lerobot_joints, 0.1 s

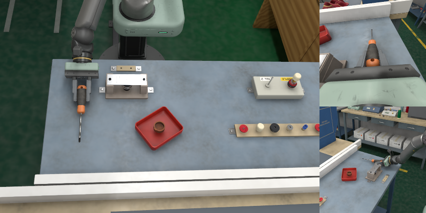R joints 18 25 -14 123 131 42 32, 599 -216 17, 90 -1 -43, -1 -100 0, 32. Torso joints 352. Base. Camera 1269 -106 1067, -51 13 -85, 7 99 10
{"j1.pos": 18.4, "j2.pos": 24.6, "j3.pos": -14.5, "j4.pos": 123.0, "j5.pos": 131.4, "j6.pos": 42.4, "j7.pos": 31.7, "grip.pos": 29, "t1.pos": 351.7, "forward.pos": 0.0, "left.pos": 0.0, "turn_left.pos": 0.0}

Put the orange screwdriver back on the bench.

{"j1.pos": 18.5, "j2.pos": 24.6, "j3.pos": -14.3, "j4.pos": 122.7, "j5.pos": 130.0, "j6.pos": 41.4, "j7.pos": 32.8, "grip.pos": 21, "t1.pos": 351.6, "forward.pos": 0.1, "left.pos": 0.0, "turn_left.pos": 0.0}
